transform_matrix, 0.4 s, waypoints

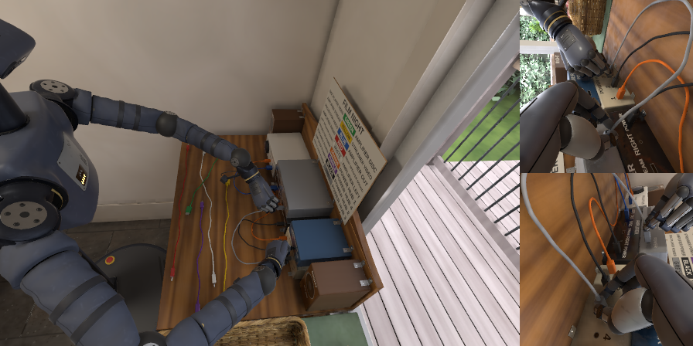R 645 -308 42, 63 -8 -77, 22 97 8, 0, tips 16 36 123, 17 57 126, 6 45 63, -10 43 56, -22 42 51. L 663 -140 102, 65 -18 -74, 26 96 0, 0, tips 15 -37 123, 16 -54 124, 7 -43 73, -10 -40 65, -21 -39 59. Base. Camera 362 -593 870, 30 60 -74, 93 -36 9
right matrix: -0.742 0.222 0.633 0.645 0.219 0.972 -0.083 -0.308 -0.634 0.077 -0.770 0.042; gripper: 0.000; thumb: 0.016 0.036 0.123; index: 0.017 0.057 0.126; middle: 0.006 0.045 0.063; ring: -0.010 0.043 0.056; little: -0.022 0.042 0.051
left matrix: -0.711 0.264 0.652 0.663 0.195 0.965 -0.178 -0.140 -0.676 0.001 -0.737 0.102; gripper: 0.000; thumb: 0.015 -0.037 0.123; index: 0.016 -0.054 0.124; middle: 0.007 -0.043 0.073; ring: -0.010 -0.040 0.065; little: -0.021 -0.039 0.059
base: 0.000 0.000 0.000

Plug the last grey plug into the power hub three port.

right matrix: -0.733 0.231 0.640 0.653 0.225 0.970 -0.092 -0.314 -0.642 0.076 -0.763 0.043; thumb: 0.020 0.069 0.106; index: 0.023 0.022 0.105; little: -0.021 0.042 0.051
left matrix: -0.711 0.262 0.652 0.672 0.195 0.965 -0.175 -0.142 -0.675 0.003 -0.737 0.101; thumb: 0.018 -0.058 0.115; index: 0.020 -0.034 0.115; middle: 0.007 -0.043 0.070; ring: -0.010 -0.040 0.061; little: -0.020 -0.039 0.055
